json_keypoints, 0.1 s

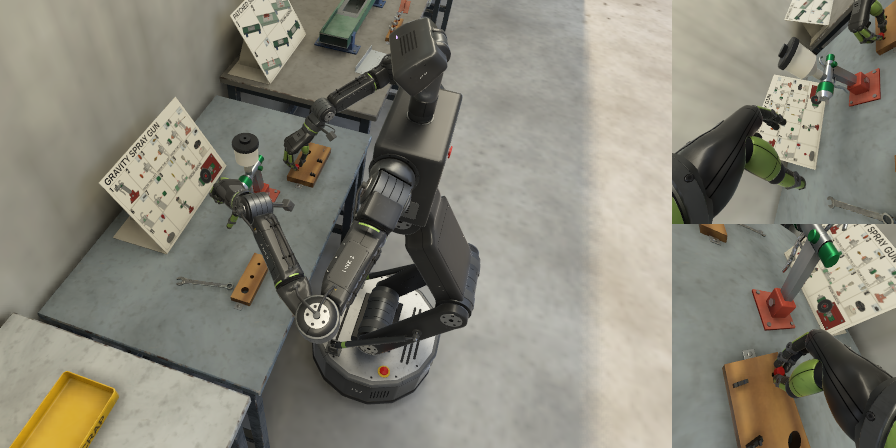R 418 -194 813, -1 0 -100, 71 71 -1, 8, tips 15 35 125, 25 57 126, 6 58 125, -10 41 57, -21 41 52. L 454 241 1031, 46 0 -89, -56 78 -29, 88, tips 16 5 125, 24 -98 126, 6 -98 125, -10 -41 66, -21 -39 60. Base. Camera -47 1006 2042, 16 -62 -77, -95 -31 6
{"right": {"points": [418.8, -193.5, 932.9, 407.9, -203.8, 813.1, 427.5, -184.2, 812.8], "thumb": [15.0, 34.9, 124.5], "index": [24.6, 57.3, 125.7], "middle": [6.5, 58.0, 125.3], "ring": [-9.6, 40.8, 57.4], "little": [-21.4, 40.5, 52.4]}, "left": {"points": [398.3, 240.8, 1137.9, 423.2, 283.1, 1015.8, 483.9, 199.2, 1047.0], "thumb": [15.7, 4.9, 124.8], "index": [23.9, -98.1, 125.8], "middle": [6.1, -98.3, 125.4], "ring": [-9.7, -40.5, 66.5], "little": [-21.0, -39.2, 59.8]}, "base": [0.0, 0.0, 0.000]}

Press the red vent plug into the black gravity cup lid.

{"right": {"points": [421.6, -185.7, 963.0, 413.6, -193.5, 843.1, 427.7, -179.3, 842.9], "thumb": [16.8, 46.3, 120.7], "index": [23.1, 51.4, 123.8], "middle": [6.0, 52.2, 123.5], "ring": [-10.6, 41.6, 56.6], "little": [-21.1, 40.6, 52.4]}, "left": {"points": [398.1, 241.0, 1137.9, 423.1, 283.1, 1015.8, 483.7, 199.5, 1047.0], "thumb": [16.3, 4.2, 124.8], "index": [23.9, -97.9, 125.8], "middle": [5.6, -97.8, 125.4], "ring": [-9.7, -40.6, 65.9], "little": [-21.3, -39.3, 59.3]}, "base": [-0.1, 0.0, 0.000]}
